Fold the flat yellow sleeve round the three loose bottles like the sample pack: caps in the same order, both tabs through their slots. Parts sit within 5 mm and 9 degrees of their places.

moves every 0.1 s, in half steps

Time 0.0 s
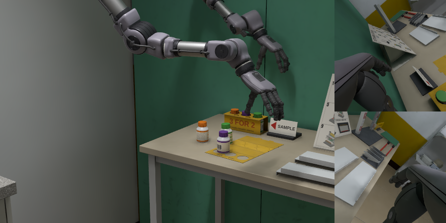C515 R576611662500600500578500438096t515488623i526605624m505606625r484606622l460602603e478553700 L608601804500600500422500563096t515512623i526395624m505394625r484394622l460398603e535515867

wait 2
Lr501511501l500502501
Lr504542494l505524507
Lr505563467l511553495
Lr504552447l512561467
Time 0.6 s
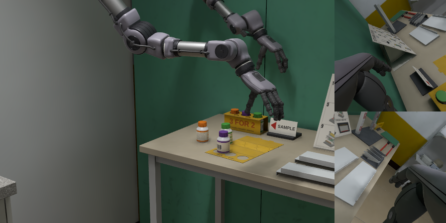C515 R576611662500600500578500437096t515488623i526605624m505606625r484606622l460602603e478553700 L608601804500600500422500562096t515512623i526395624m505394625r488436614l466424610e535515867

Lr501524456l507540453
Lr500504478l502511465
Lr500501493l499498484
Lr500500495l500499494
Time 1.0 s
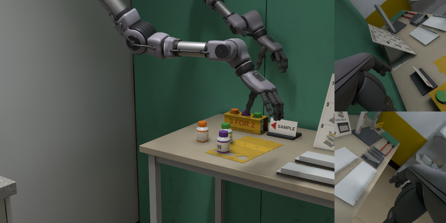C515 R576611662500600500578500437096t515488623i526605624m505606625r484606622l460602603e478553700 L608601804500600500422500562096t515512623i526395624m505394625r489461570l473462563e535515867

R484504461489510494500 L487502488t500497501i500503501m500504500
R459510402472526487500 L467506468500504500500t500493501i499507501m500507500
R439506365461534478500 L446524449500506500500t500490501i499510501m500510500l500500499
R436492362456532472500 L437540441500506500500t500489501i499510500m500511500
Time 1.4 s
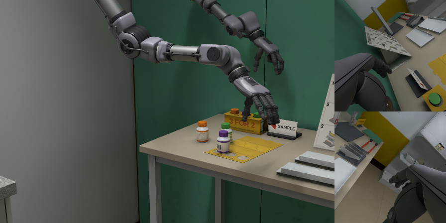C515 R569612644508598483567482428096t515488623i526605624m505606625r484606622l460602603e472557698 L602603798500600500423500564089t515506624i525402626m505400625r489460566l473463560e529523866

R436476372452524467500 L432548434500506500500t500489500i499510500m500511500
R438462389452516464500 L431550431500506500500t500489500i499510500m500511500
R442450414454506461500 L433552435500506500500t500489500i499510500m500511500
R445440436454496461500 L433552435500506500500t500494500i500503500m500504500r500500499
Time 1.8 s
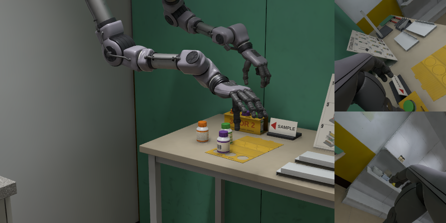C515 R557603619528582450548443433096t515488623i526605624m505606625r484606622l460602603e458564696 L588614784500600500426500568063t515492625i524415626m505414625r489460566l473462560e509549852

R449438464456484462500 L432552434500506500500t501480498i499509499m500510498r500500497l500500498
R456438489462472467500 L430552433500508500500t500499500i500501500m500502500r500499500l500501500
R458448516472462474500 L432550434500508500500t500495500i500504500m500504500r500500501l500501500
R458458536479454482500 L432552434500506500500t499508500i500498500m500497501l500500501
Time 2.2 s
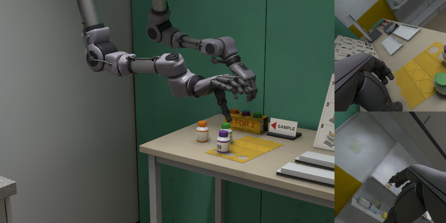C515 R548590615556557439540418460096t515488623i526605624m505606625r484606622l460602603e443568698 L573625769501600500430500571049t515484624i524419626m505420625r489460565l473463559e490563831

R467474540486460492500e422508484 L439546442500504500500
R483486522e454502481 L452536454500504500500t500504500
R497492508500494497500 L463528462500504500500
L470524470500504500500
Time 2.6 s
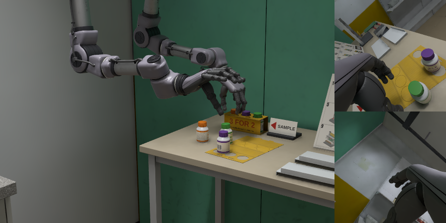C515 R544586621568551447543414473096t515488623i526605624m505606625r484606622l460602603e432569695 L562633759501600500432500574055t515488624i524418625m505418625r489460566l473463559e478566816

L483514482
hold
L502500501
L499500502
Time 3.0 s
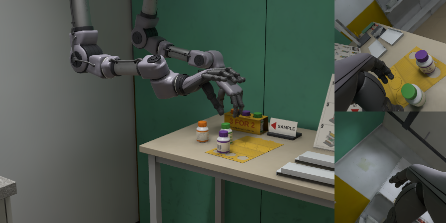C515 R544586621568551447543414472096t515488623i526605624m505606625r484606622l460602603e432569695 L560635756501600500433500574055t515488624i524418625m505418625r489460566l473463559e476566813

hold
hold
R497490510497494498500 L496500495
R496482522494490495500e477500488 L492500491
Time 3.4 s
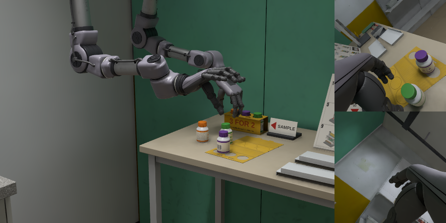C515 R544585622569550448543413474096t515488623i526605624m505606625r484606622l460602603e432569696 L559635756501600500433500574055t515488624i524418625m505418625r489460566l473463559e476566813

R494478525493488492500e470498483 L490500490
R492478527493486492500e477500498 L490502490
R490486540495478494500e478502519 L490508490502502501500
R485496554495470496500 L489516492
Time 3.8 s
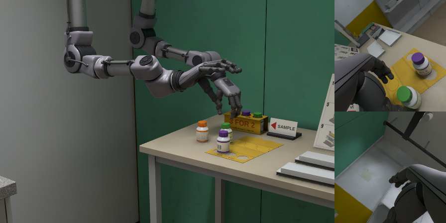C515 R543581629577544454541410483096t515488623i526605624m505606625r484606622l460602603e426570696 L557636754500600500433500575055t515488624i524418625m505418625r489460566l473463559e474566810

R481500558495468496500 L488516489
R474508568498462503500 L492512491
R465520576502458514500
R455534576508458526500
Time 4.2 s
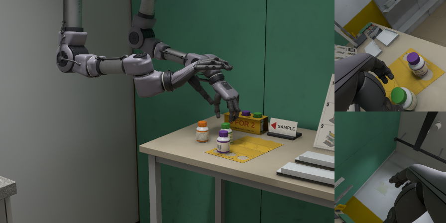C515 R538583644585546476547412496096t515488623i526605624m505606625r484606622l460602603e419570700 L556638752500600501434500575055t515488624i524418625m505418625r489460566l473463559e473566808

R444544568512462537500
R434548551515474546500
R424550538518484553500
R418546523519498554500
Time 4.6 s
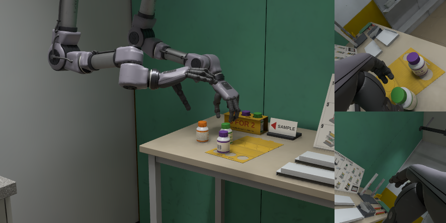C515 R523594657569572499572431500096t515488623i526605624m505606625r484606622l460602603e411569707 L556638752500600501434500575055t515488624i524418625m505418625r489460566l473463559e473566808

R410542510518508556500
R410530497516520552500
R408520489514528551500
R409512485511534546500
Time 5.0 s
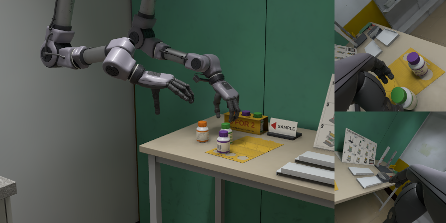C515 R502602658536593504592465483096t515488623i526605624m505606625r484606622l460602603e403567713 L556638752500600500434500575055t515488624i524418625m505418625r489460566l473463559e473566808

R411504479508540543500
R412494477504544538500
R416486475503546532500
R427484478501544526500
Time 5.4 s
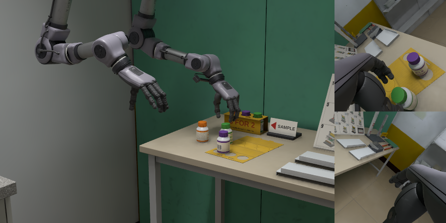C515 R482601653509600502588493453096t515488623i526605624m505606625r484606622l460602603e397565718 L556638752500600500434500575055t515488624i524418625m505418625r489460566l473463559e473566808

R442482481497536520500
R466488489496522512500
hold
hold
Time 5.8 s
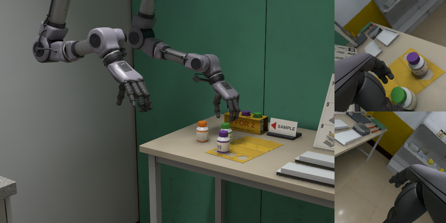C515 R473598650500600500578500438096t515488623i526605624m505606625r484606622l460602603e396564720 L556638752500600501434500575055t515488624i524418625m505418625r489460566l473463559e473566808

R502500501500500500500
R500500500
L500506500t500497500i500502500m500502500
L503524500t500494500i500505500m500505500
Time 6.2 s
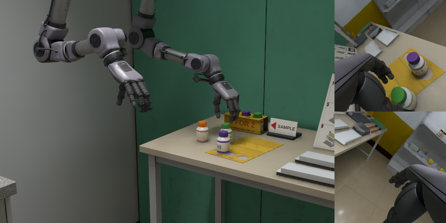C515 R473599650500600500578500437096t515488623i526605624m505606625r484606622l460602603e396564720 L556639752500600501434500575054t515488624i524419625m505418625r489460566l473463559e473566808

L504536498
L504532498t500495500i500505500m500505500
L501522498t500496500i500505500m500505500
L500510500t500496500i500505500m500505500
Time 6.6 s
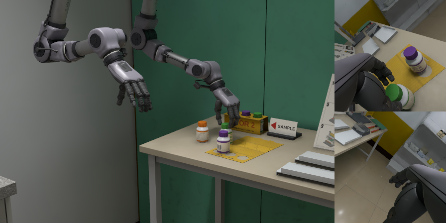C515 R473598650500600500578500438096t515488623i526605624m505606625r484606622l460602603e396564720 L556645752500600501434499575041t515481624i523425625m505425625r489460566l473463559e476567807

Lt500496500i500505500m500505500
L500500500t500496500i500505500m500505500
Lt500496500i500505500m500505500
Lt500496500i500505500m500505500
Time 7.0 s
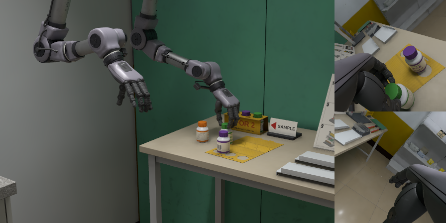C515 R473599650500600500578500438096t515488623i526605624m505606625r484606622l460602603e396564720 L556646752500600501434500575031t515477624i522431625m505431625r489460566l473463559e476567807

Lt500499500i500505500m500505500
Lt500498500i500501500m500501500
Lt500493498i500502499m500502499r500500499l500500499
Lt501487497i500503499m500503498r500500497l500500497
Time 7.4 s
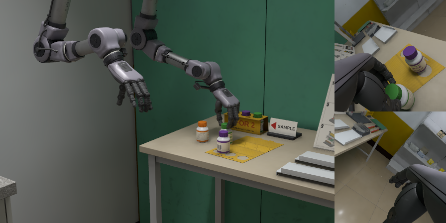C515 R473599650500600500578500438096t515488623i526605624m505606625r484606622l460602603e396564720 L556646752500600501434500575029t515477625i522433625m505433626r489460566l473463559e476567807

L499498504t501487497i500504499m500505498
L498484519i500506499m500506498r500500497
L498476536r500500497l500500498
L499486552l500500498
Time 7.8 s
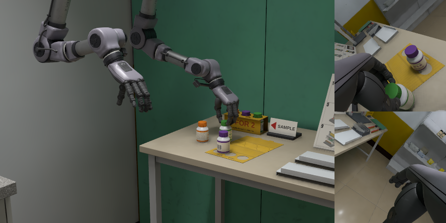C515 R473598650500600500578500438096t515488623i526605624m505606625r484606622l460602603e396564720 L556643756500600501434500575027t515475624i522433625m505432625r489460562l473463556e475566811

L498500553499500502500r500500497l500500498
L498508543r500499497l500500498
L497512530
L499514514r500499497l500499498
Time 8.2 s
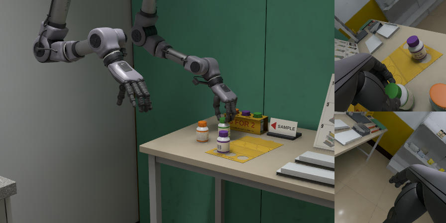C515 R473599650500600500578500438096t515488623i526605624m505606625r484606622l460602603e396564720 L555644765499600500434500575027t515475624i522433626m505433625r488459559l473463554e476564820

L499514504
L500508500
L500504500r500499499l500499499
L500502500
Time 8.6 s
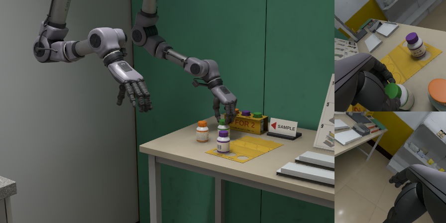C515 R473598650500600500578500438096t515488623i526605624m505606625r484606622l460602603e396564720 L555646766500600500434500575027t515475624i522433626m505433625r488459556l473461552e476565820

hold
Lm500506498r500499500l500499499
hold
Lt501493499i500504499m500504499
Lt500498500i500501500m500501500
Lt500501500i500499500m500499500r500501500l500501501
hold
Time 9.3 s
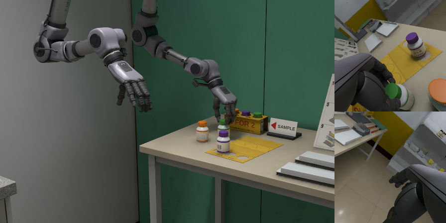C515 R473599650500600500578500438096t515488623i526605624m505606625r484606622l460602603e396564720 L555646766499600500434500575029t515476624i522432626m505432626r488457556l472460551e476565820

Lt500501500i500499500m500499500
Lt500501500i500499500m500499500
Lt500504500i500496500m500496500
Lt500507500i501492500m500492500r500501504l500501503
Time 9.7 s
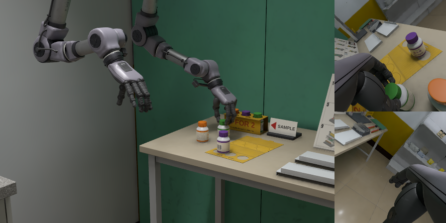C515 R473599650500600500578500438096t515488623i526605624m505606625r484606622l460602603e396564720 L555646766499600500434499575033t515478624i523430626m505430626r488458556l473461552e476565820

Lt500510500i501490500m500490500r500501505l500501505
Lt500509500i501491500m500491500r500502506
Lt500505500r500501506l500500504
Ll500500503
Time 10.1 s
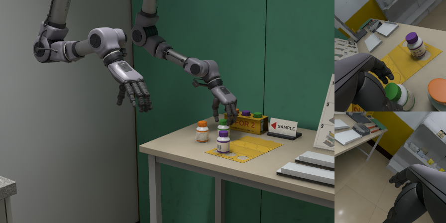C515 R473598650500600500578500438096t515488623i526605624m505606625r484606622l460602603e396564720 L555646766499600500434500575054t515488624i524419626m505419626r489460563l473462557e476565820

Lr500500503
hold
L500494500
L500478500
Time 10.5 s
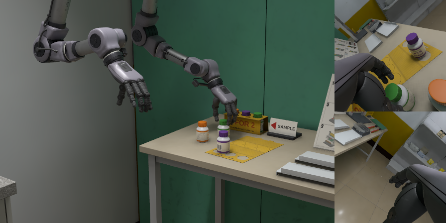C515 R473598650500600500578500438096t515488623i526605624m505606625r484606622l460602603e396564720 L555645766499600500434500575055t515488624i524418626m505418626r489460566l473462559e476564820

L500458497500504500500
L500442490500518500500
L498440473500532500500
L494458438500546500500
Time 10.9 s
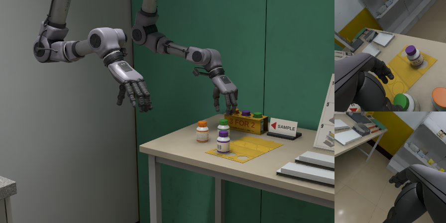C515 R473599651500600500578500438096t515488623i526605624m505606625r484606622l460602603e396564720 L555634762500600501447499585055t515488624i524418626m505418626r489460566l473462559e476564823

L491480406499554502500
L489492387499556502500
L488498386499554502500
L488504389499554502500
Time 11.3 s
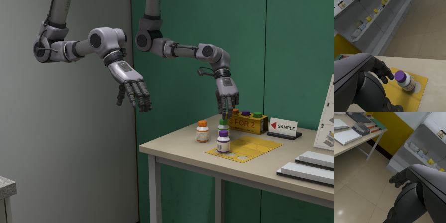C515 R473599650500600499578500438096t515488623i526605624m505606625r484606622l460602603e396564720 L552633739500600500484500599055t515488624i524418626m505418626r489460566l473462559e482569805

L490512400500552500500
L493526432500544500500
L495536466499534502500
L498524489499518502500
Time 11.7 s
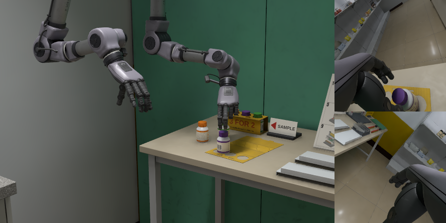C515 R473599650500600500578500438096t515488623i526605624m505606625r484606622l460602603e396564720 L551638726500600500514500599055t515488624i524418626m505418626r489460566l473462559e490570790

hold
hold
hold
L499522502t500497500i500502500m500503500
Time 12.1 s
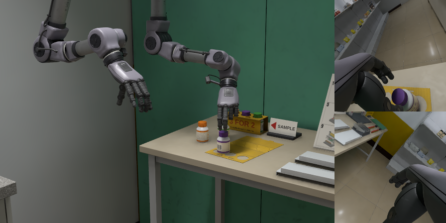C515 R473599650500600500578500438096t515488623i526605624m505606625r484606622l460602603e396564720 L551639726500600500515500599055t515488624i524418626m505418626r489460566l473462559e491570789

L496540502t500495500i500505500m500505500
L496538502t500495500m500505500
L500522500t500496500i500505500m500506500
L501512498t500496500i499506500m500506500
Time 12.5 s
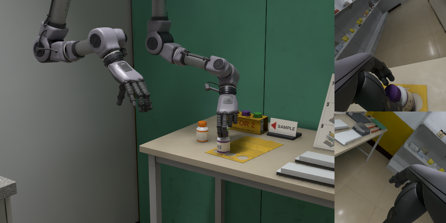C515 R473598650500600500578500438096t515488623i526605624m505606625r484606622l460602603e396564720 L550646726499600500515500599043t515483624i523424626m505425626r489460566l473462559e493570789

Lt500496500i499506500m500506500
Lt500496500i499506500m500506500
Lt500496500i499506500m500506500
Lt500496500i499506500m500506500
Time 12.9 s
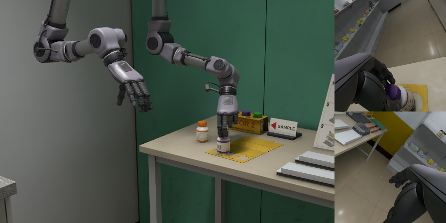C515 R473599650500600500578500438096t515488623i526605624m505606625r484606622l460602603e396564720 L550646726500600500515500599031t515478624i522432626m505432626r489460566l473462559e493570789

Lt500496500i499507500m500506500
Lt500501500i499507500m500501500
Lt500498500i500502499m500502499
Lt501493499i500502499m500504498
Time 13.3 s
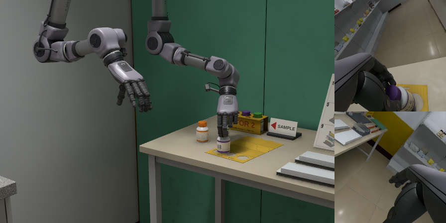C515 R473599650500600500578500438096t515488623i526605624m505606625r484606622l460602603e396564720 L550646726500600500515500599029t515479625i522436626m505434626r489460566l473462559e493570789

L498498503t501487498i500503499m500505498r500500497l500500498
L482482514500504500500t501489498i500504499
L465466526500508500500i500505499r500500497l500500497
L443466542500512500500m500506498r500500497
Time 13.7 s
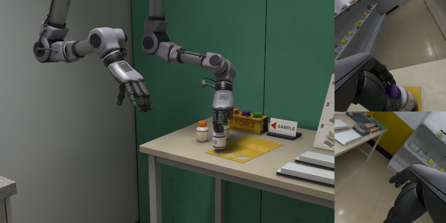C515 R473599650500600500578500438096t515488623i526605624m505606625r484606622l460602603e396564720 L545641730500600500519500598027t515477625i522436626m505434626r489460562l473462557e488570792

L430474550500514500500t501489498i500506498l500500498
L429490552500516500500t501488497m500507498r500500497l500500498
L439508545500516500500t501487497i500506498r500499497l500500498
L463526530500512500500l500499498
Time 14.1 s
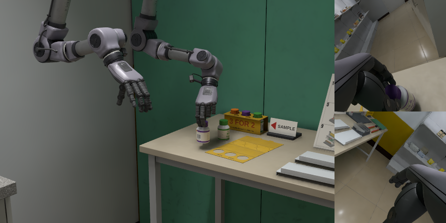C515 R473599650500600500578500438096t515488623i526605624m505606625r484606622l460602603e396564720 L531640740500600500530500596027t515477624i522436625m505434626r489460559l473462554e476568800

L483536512502508501500r500499498l500499498
L498530503r500499498l500499498
L500518500
L500510500
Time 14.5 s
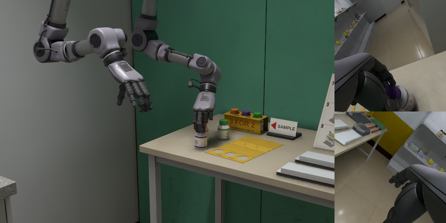C515 R473598650500600500578500438096t515488623i526605624m505606625r484606622l460602603e396564720 L530646741500600501532499595027t515477624i522436625m505434626r488458557l472461552e477568800

Lr500499499l500499499
hold
hold
L500502500t500490498i500505499m500505498
Lt500497500i500502500m500502500
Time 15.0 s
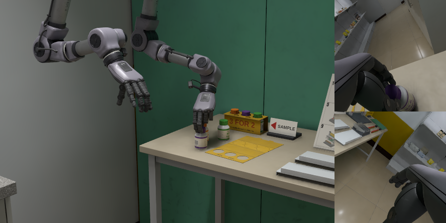C515 R473599650500600500578500438096t515488623i526605624m505606625r484606622l460602603e396564720 L530646741500600501532499595027t515477624i522436625m505434626r488458556l472460551e477568800

Lt500501500i500499500m500499500
hold
Li500499500m500499500
Lt500501500i500499500m500499500
Lt500503500i500497500m500497500
Lt500507500i501491500m500491500r500501503l500501503
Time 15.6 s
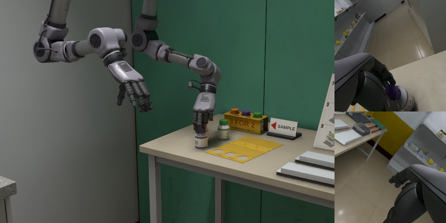C515 R473599650500600500578500438096t515488623i526605624m505606625r484606622l460602603e396564720 L530646741500600501532499595032t515480625i522434626m505432626r488458556l472460551e477568800

Lt500508500i501488500m500489500r500502506l500501504
Lt500509500i501487500m500488500r500503507l500501504
Lr500501506l500501504
Lt500502500m500496499r500500504l500501504
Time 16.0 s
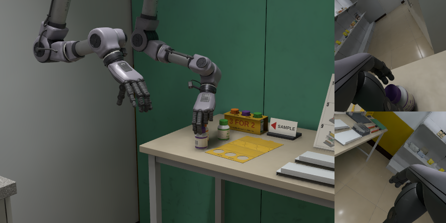C515 R473598650500600500578500438096t515488623i526605624m505606625r484606622l460602603e396564720 L530646741500600501532499595055t515489625i523420626m505419626r489460563l473461556e477568800

Lt500499500m500499499r500500503
Lr500500502l500501502
L500496500
L500480500
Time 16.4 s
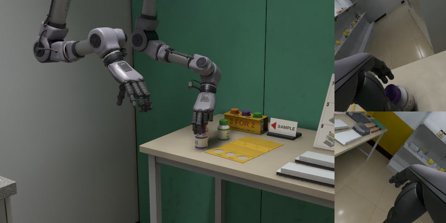C515 R473599650500600500578500438096t515488623i526605624m505606625r484606622l460602603e396564720 L530646741500600501532499595055t515489625i524419626m505418625r489460566l473463559e477568800

L500464500500498500500
L500458503500486500500
L502460504500472500500
L505462506500460500500
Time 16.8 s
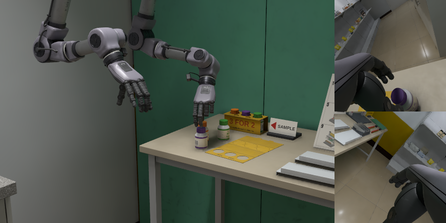C515 R473599650500600500578500438096t515488623i526605624m505606625r484606622l460602603e396564720 L531638742500600501522499598055t515488625i524419626m505418625r489460566l473463559e472567802

L512466511500450500500
L518474519500446500500
L524482525498444499500
L529486532498442499500
